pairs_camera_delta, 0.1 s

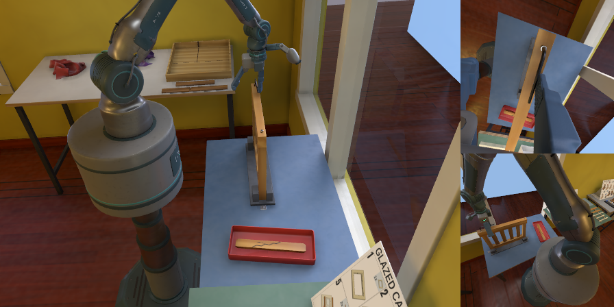R 113 -262 1504, 6 77 64, 100 -7 -1, 90. Camera 1119, -6 -77 -64

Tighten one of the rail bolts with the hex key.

position x=-28 y=+1 z=+3 rotation rx=-0.3 ry=-2.9 rz=-2.4
